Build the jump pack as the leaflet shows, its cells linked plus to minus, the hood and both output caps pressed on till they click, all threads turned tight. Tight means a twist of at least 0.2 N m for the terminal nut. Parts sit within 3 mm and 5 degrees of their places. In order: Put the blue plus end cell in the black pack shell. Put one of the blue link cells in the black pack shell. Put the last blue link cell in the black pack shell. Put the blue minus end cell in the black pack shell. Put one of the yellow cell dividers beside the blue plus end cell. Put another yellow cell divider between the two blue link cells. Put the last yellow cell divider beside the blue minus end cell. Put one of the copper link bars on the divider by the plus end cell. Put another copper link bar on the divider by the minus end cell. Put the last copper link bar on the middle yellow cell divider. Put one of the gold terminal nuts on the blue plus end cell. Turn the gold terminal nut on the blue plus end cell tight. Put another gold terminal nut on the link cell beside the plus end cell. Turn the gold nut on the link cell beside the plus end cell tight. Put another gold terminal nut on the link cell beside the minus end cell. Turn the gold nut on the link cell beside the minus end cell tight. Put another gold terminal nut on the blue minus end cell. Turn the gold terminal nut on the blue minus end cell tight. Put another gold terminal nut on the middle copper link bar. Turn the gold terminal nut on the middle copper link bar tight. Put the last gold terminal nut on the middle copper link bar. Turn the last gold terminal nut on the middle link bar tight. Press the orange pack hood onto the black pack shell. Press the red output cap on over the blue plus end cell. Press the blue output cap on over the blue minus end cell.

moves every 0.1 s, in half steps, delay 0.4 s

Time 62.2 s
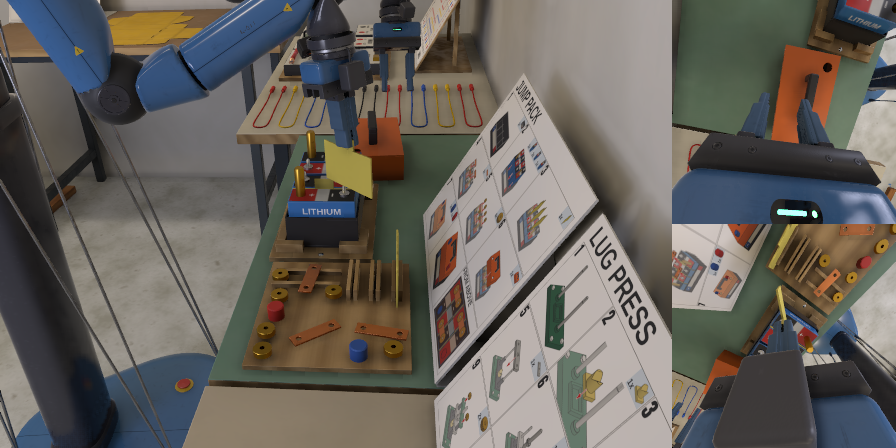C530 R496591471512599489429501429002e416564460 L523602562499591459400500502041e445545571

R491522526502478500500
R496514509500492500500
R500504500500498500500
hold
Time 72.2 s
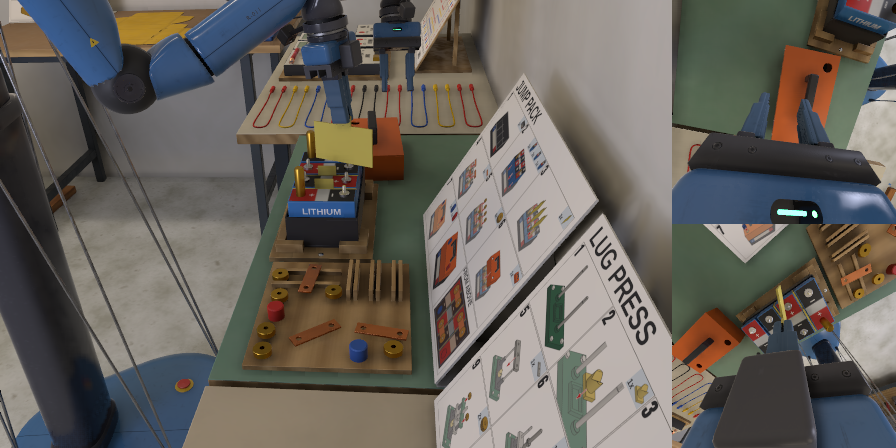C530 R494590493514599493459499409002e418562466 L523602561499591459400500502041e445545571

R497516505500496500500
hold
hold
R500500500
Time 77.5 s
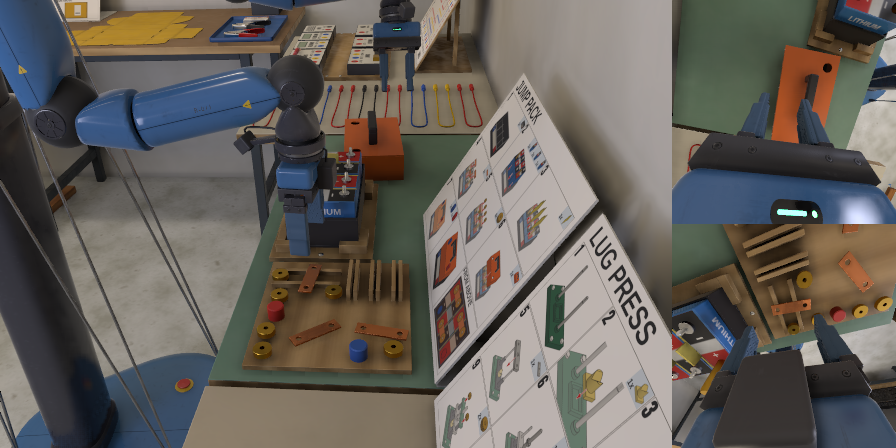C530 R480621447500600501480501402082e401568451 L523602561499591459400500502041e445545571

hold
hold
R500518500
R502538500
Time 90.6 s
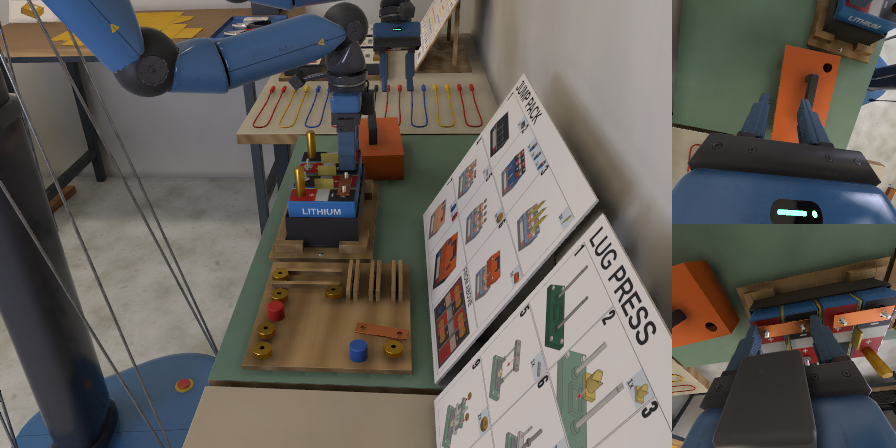C530 R497615507500600500492500400071e425558472 L523602561499591459400500502041e445545571

hold
hold
R499476496500502500500
R501456485500508500500
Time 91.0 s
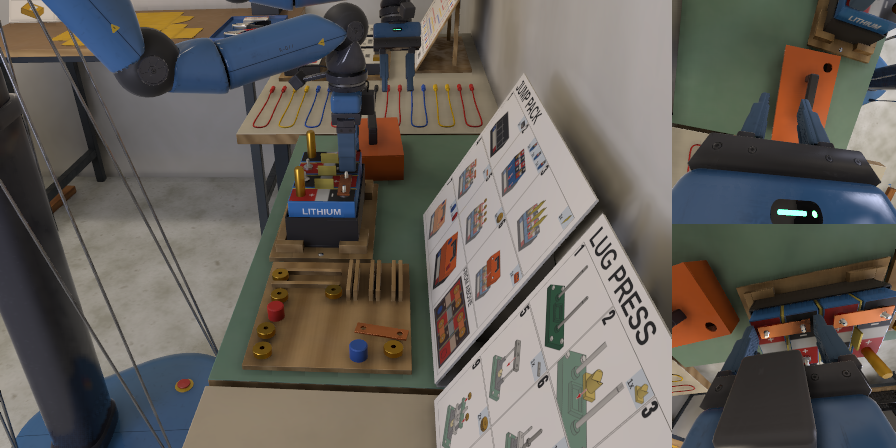C530 R497615507500600500492500400080e425558472 L523603561499591459400500502041e445545571

R504460452500526500500
R508480419500544500503
R510500400500554500500
R509518396500556502500
R509526396500556500500
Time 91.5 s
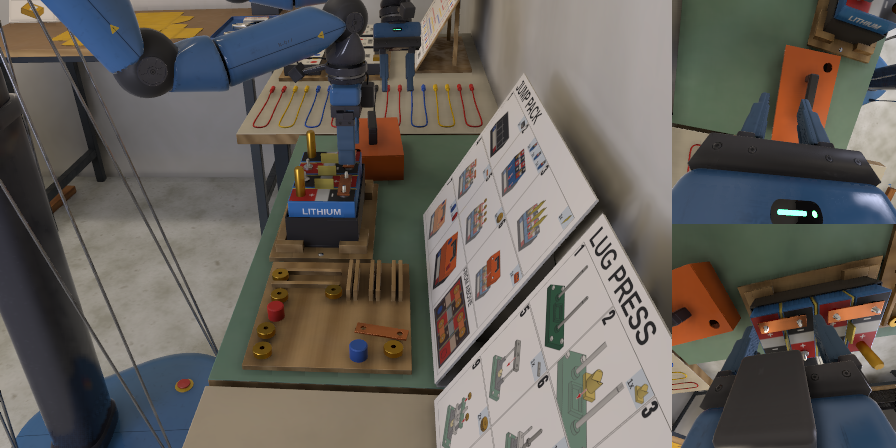C530 R497610506500600500489500401080e425558471 L523602562499591459400500502041e445545571

R509528398498556500500
R510528400498556500500
R508528400498556500500
R508528400500556498500
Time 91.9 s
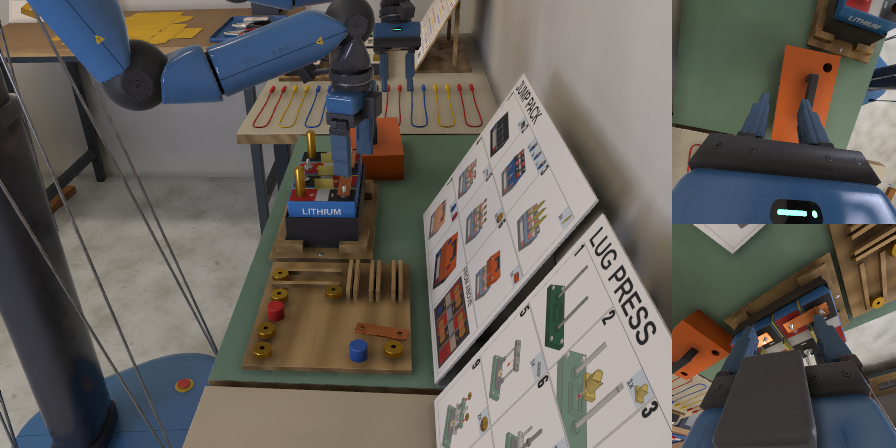C530 R499610486500600501453501412083e423560463 L523602561499591459400500502041e445545571

R509528398500554500500
R509528398500554500500
R509528398498556498500
R509528398498556500500
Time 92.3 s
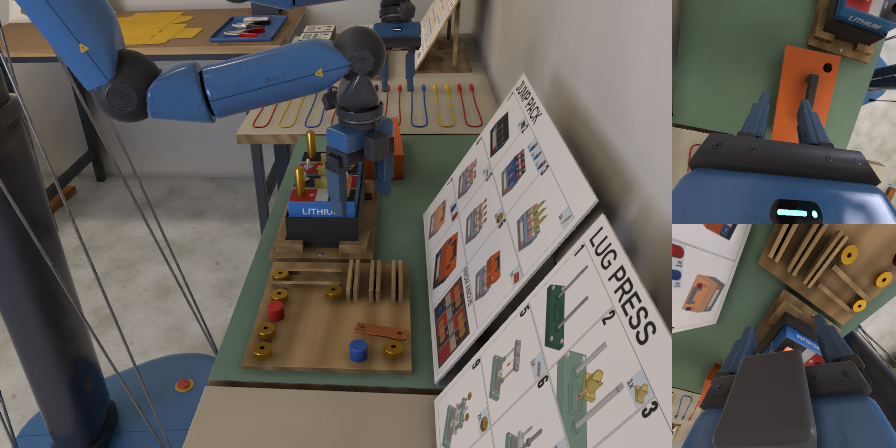C530 R501616463500600500420500440083e422562456 L523602562499591459400500502041e445545571

R510526400500554500500
R509524406500550498500
R509522416498546498500
R506516440498534500500
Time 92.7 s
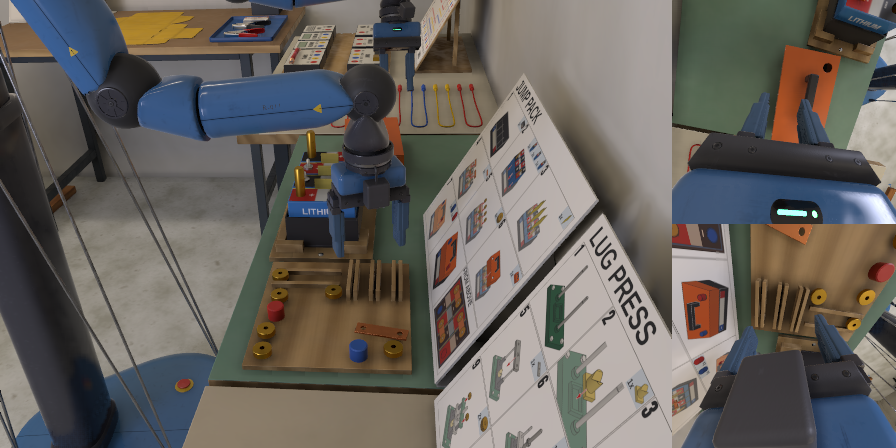C530 R503623441500600500402500478083e424561448 L523602561499591459400500502041e445545571

R502510463498520500500
R501502484
R499500496500502500500
hold
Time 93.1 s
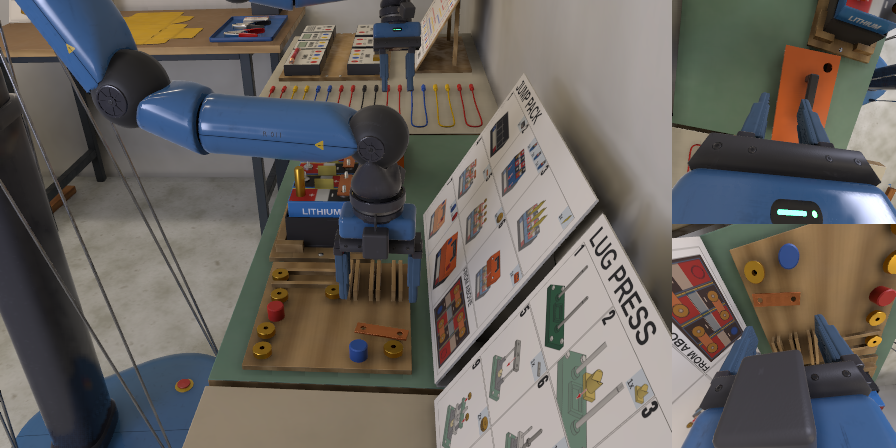C530 R506628420500600501402500517083e429557440 L523602561499591459400500502041e445545571

R500498502
hold
hold
R500520498500502498500
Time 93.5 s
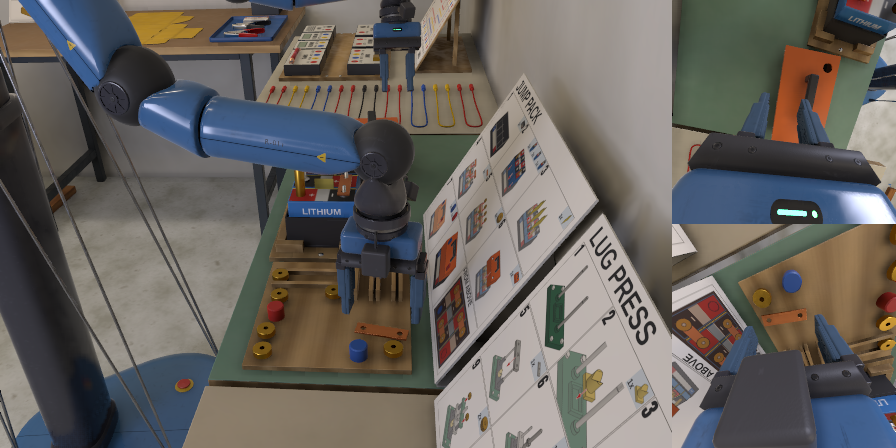C530 R506630415500600500404500526083e431556438 L523602561499591459400500502041e445545571

R500538498
R500538498
R500528498
R498516500
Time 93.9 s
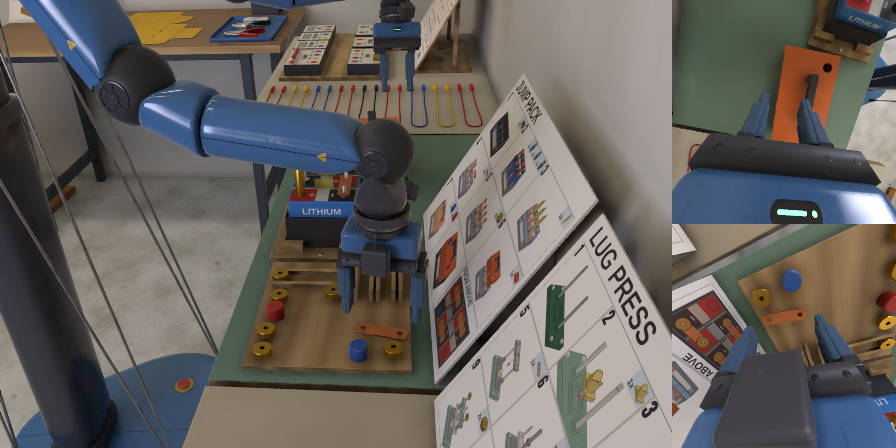C530 R506630415500600500404500526083e431556438 L523602561499591459400500502041e445545571

hold
hold
R500500500500500500476
hold
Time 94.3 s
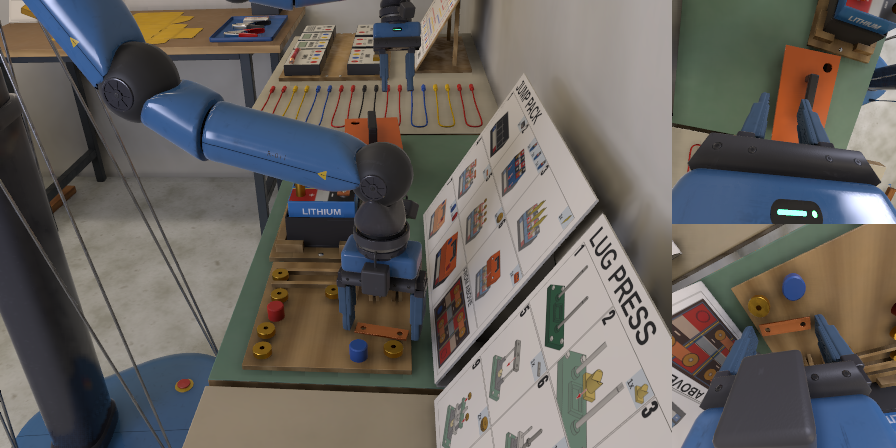C530 R506637415500600500404500527083e433554437 L523602561499591459400500502041e445545571

hold
hold
hold
hold
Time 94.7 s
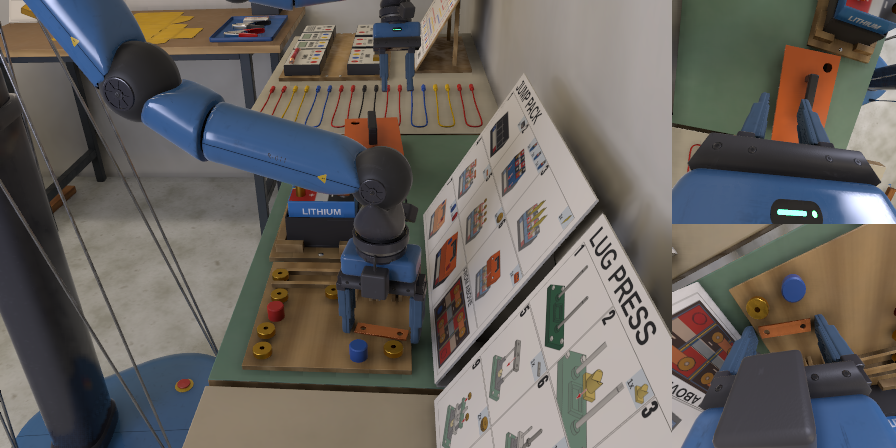C530 R506638415500600500404500527083e433554437 L523602561499591459400500502041e445545571

hold
hold
R497478507500496500500
R492454520500488500500
R483442546500472500500
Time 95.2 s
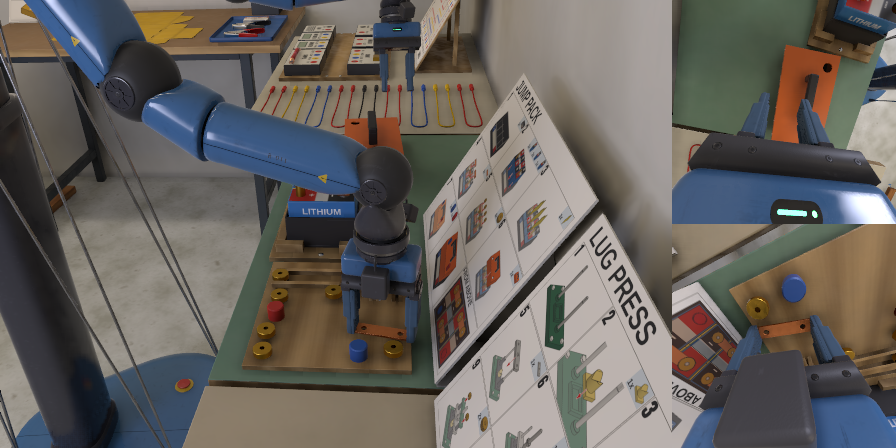C530 R506638415500600500404500527071e433554437 L523602561499591459400500502041e445545571

R474440571500456500500
R467446589500446500500
R467452595500442500500
R467456597500440502500
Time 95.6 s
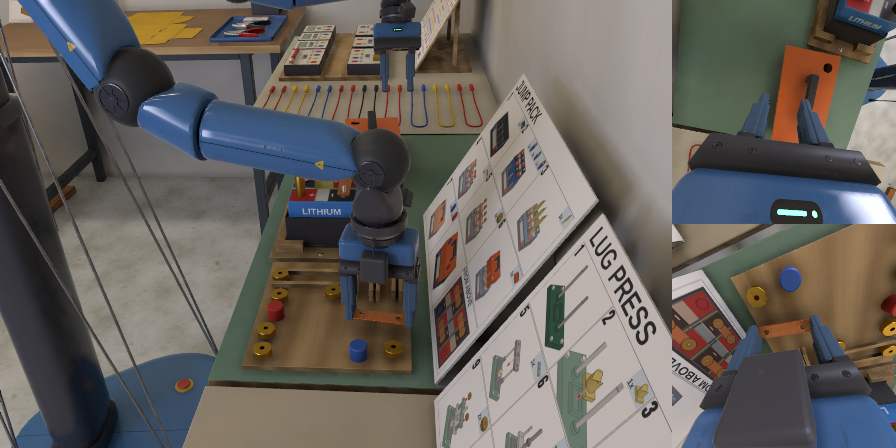C530 R505632418501600500402501521071e430556439 L523603561499591459400500502041e445545571

R467458597500438502500
R467460597500438502500
R465460597500440502500
R465458597500440502500
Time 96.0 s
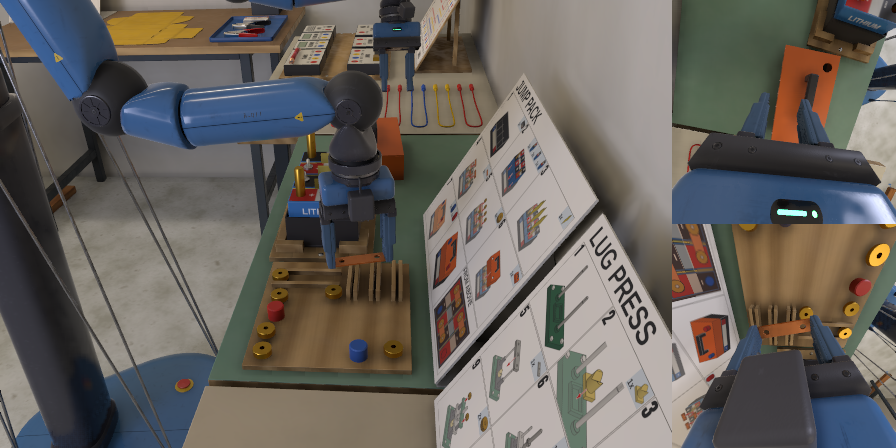C530 R498620437501600500402501480071e420563447 L523602562499591459400500502041e445545571

R467456597500438500500
R467458597500440500500
R465462599500440502500
R466470601502438500500
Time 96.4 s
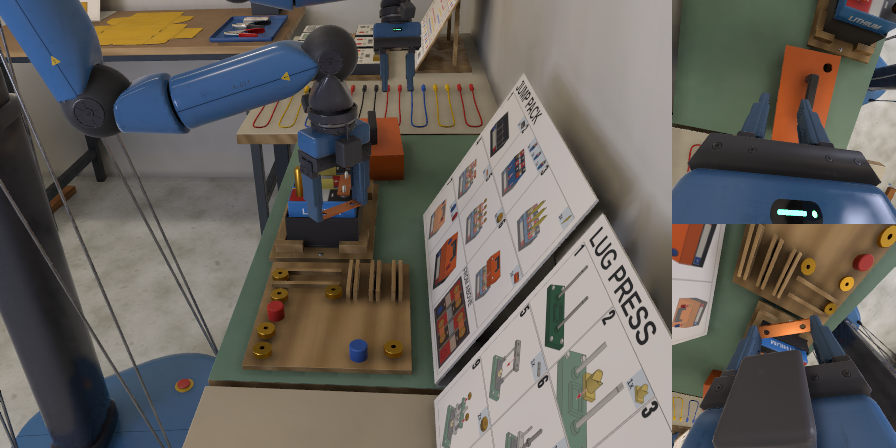C530 R492612455501600499418500443071e412565453 L523602561499591459400500502041e445545571

R467484599502438498500
R472516583500446500500
R478544562499460504500
R487548533501478504500
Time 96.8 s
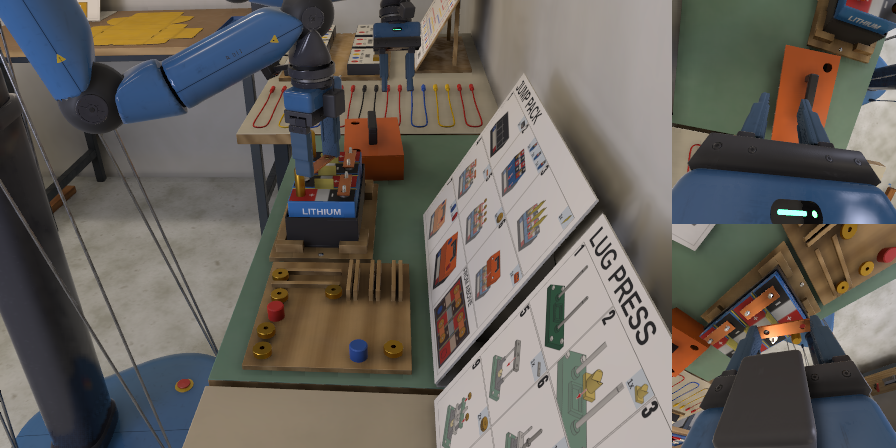C530 R484602479501600499456500410071e409566458 L523602561499591459400500502041e445545571

R496534511
R500518500
hold
hold
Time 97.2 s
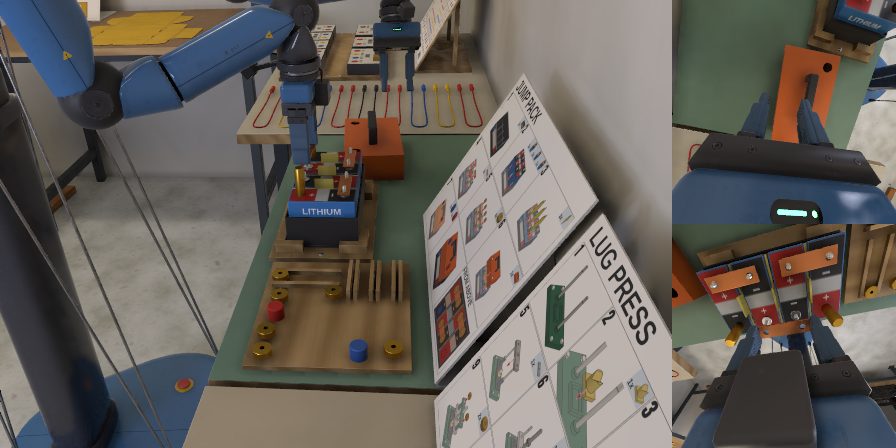C530 R478606494501600499489499401071e408566462 L523602562499591459400500502041e445545571

hold
R498506500
R498514500
R498516500
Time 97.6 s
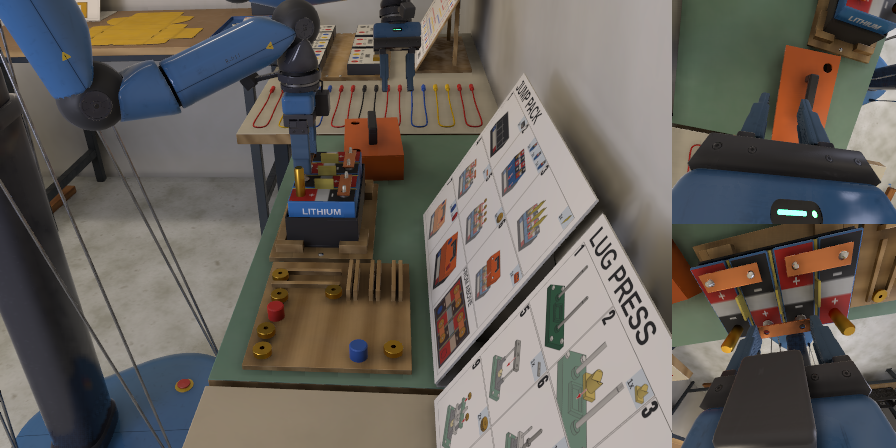C530 R478611495500600500492500400071e407566462 L523602561499591459400500502041e445545571

R500514500
R500514500
R500512500
hold
hold
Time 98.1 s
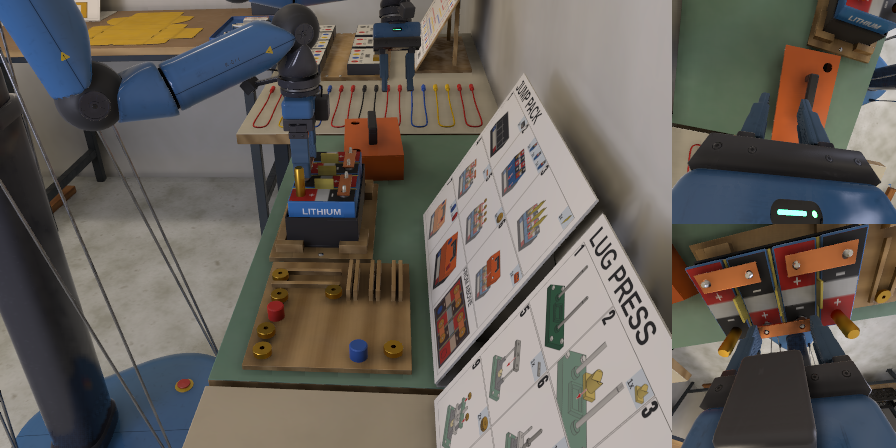C530 R478613496500600500492500400071e406566462 L523602562499591459400500502041e445545571

hold
R500502500500500500510
R500500500500500500509
hold
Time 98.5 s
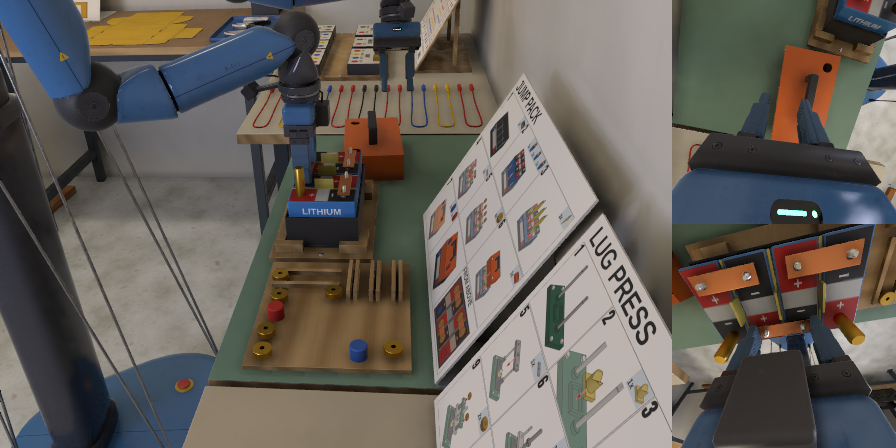C530 R478615496500600500492500400071e406566462 L523602561499591459400500502041e445545571

hold
hold
hold
hold
hold
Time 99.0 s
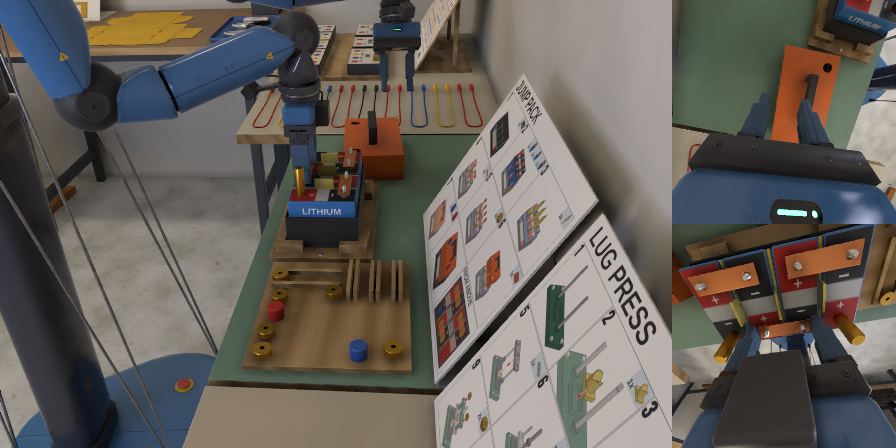C530 R478615496500600500492500400080e406566462 L523602561499591459400500502041e445545571

hold
R500476500
R501452496500502500500
R509438476500514500500
R516438450500528500460
R519460426500540500460
R520490408500550500460
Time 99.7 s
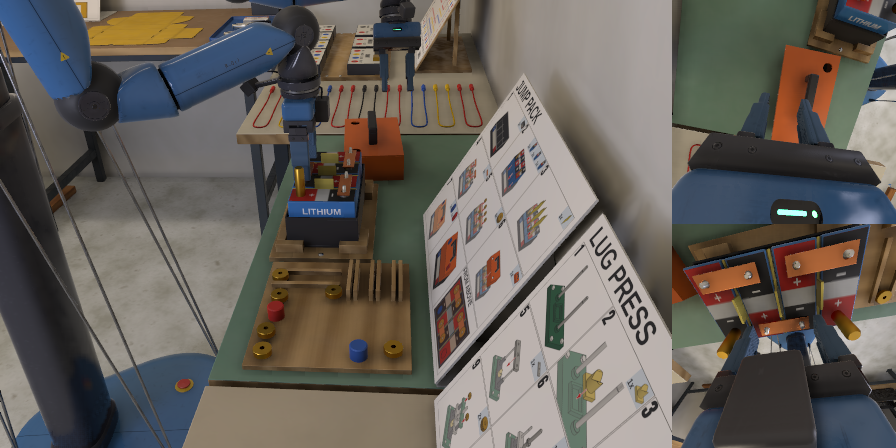C530 R478612496500600500492500400080e406566462 L523602561499591459400500502041e445545571

R514514401498556500500
R506524401498558500500
R494530401500558500466
R484532405500558498500
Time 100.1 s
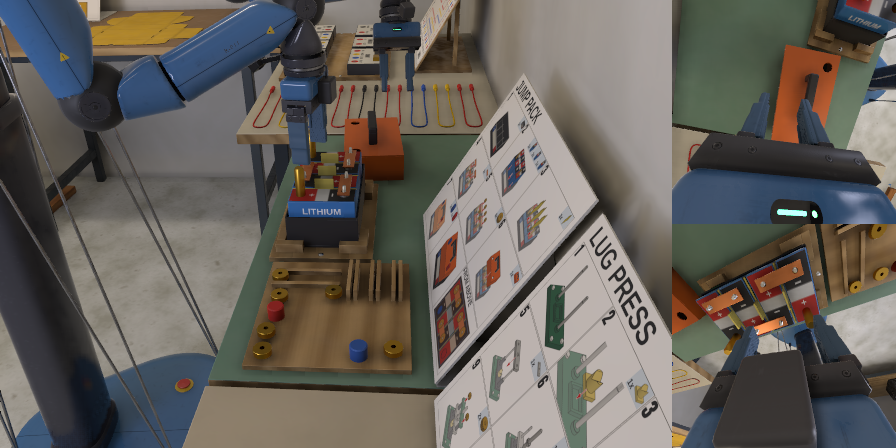C530 R482601483501600500468501405080e408566460 L523602562499591459400500502041e445545571

R475534407498556498500
R467536411498556500500
R460544416500552500500
R458552425500548500500
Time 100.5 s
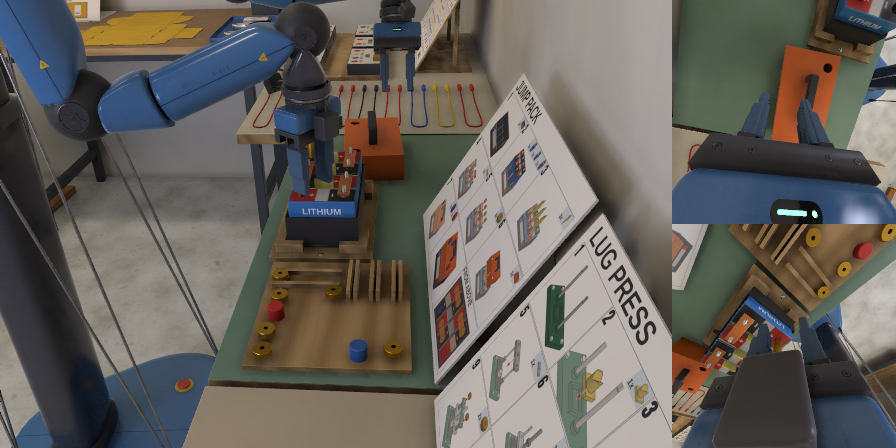C530 R482607461500600501430501428040e406567454 L523602561499591459400500502041e445545571

R461558441498538500500
R469562457498528500500
R483550477498514498500
R494534493498504498500
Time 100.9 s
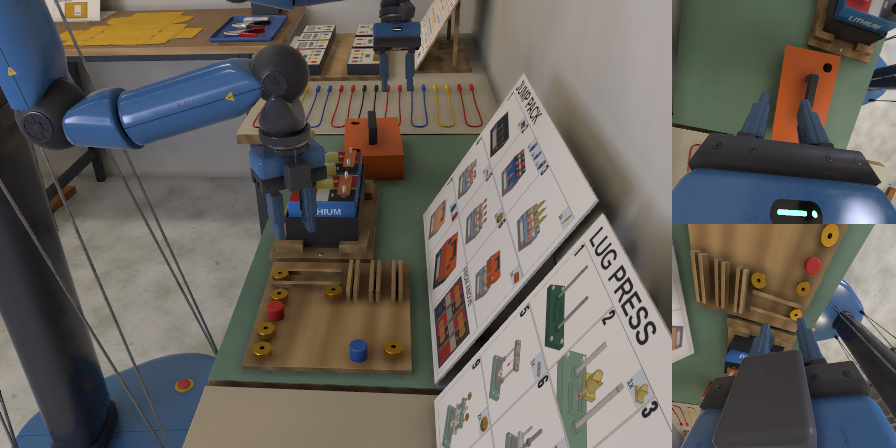C530 R476615444500600500409500458036e397568451 L523602561499591459400500502041e445545571

R498516500500502500500
hold
hold
R502518498
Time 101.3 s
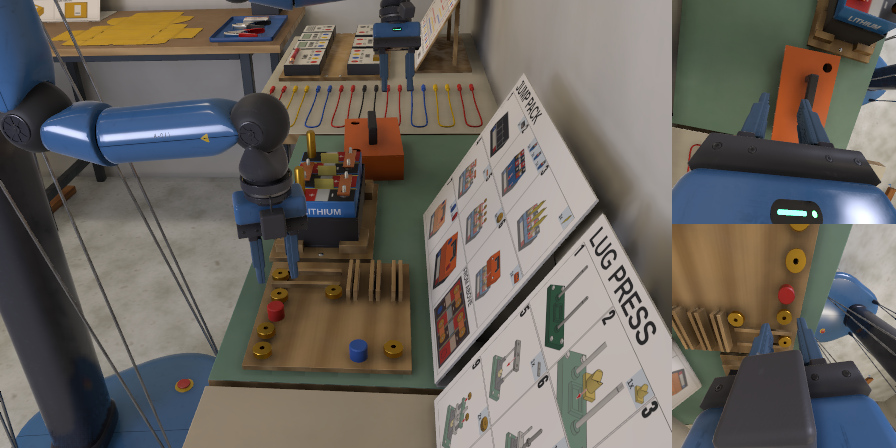C530 R469628434501600500402500479036e391569451 L523602561499591459400500502041e445545571

R502538498500498500500
R500538500
R500530500
R500516500
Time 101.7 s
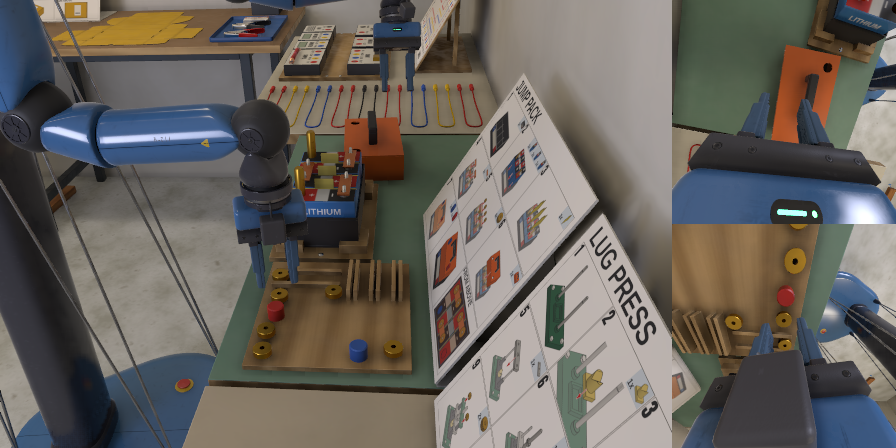C530 R469629434500600500402500480036e391569451 L523602561499591459400500502041e445545571

hold
hold
R498500500500500500476
hold
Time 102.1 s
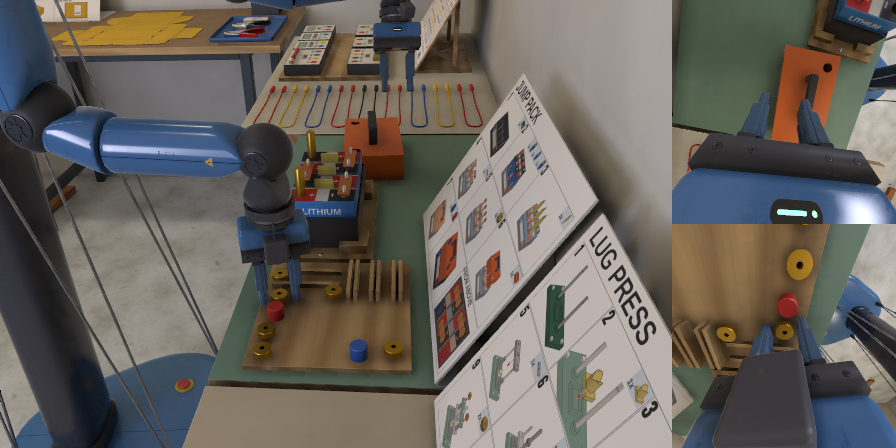C530 R469637434500600500402500479036e392569451 L523602561499591459400500502041e445545571

hold
hold
hold
hold
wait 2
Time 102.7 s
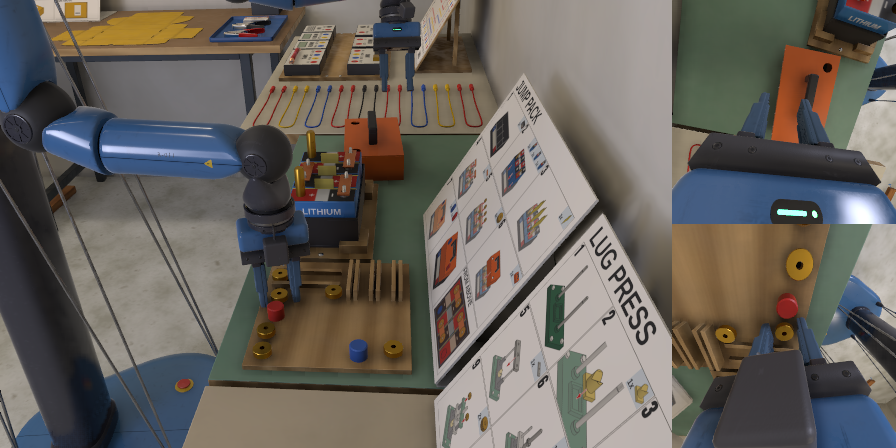C530 R469637434500600500402500479034e392569451 L523602561499591459400500502041e445545571

R503480504500490500500
R506460509500476500500
R510458518498452500500
R514462526498432500500
R518466529500422500500
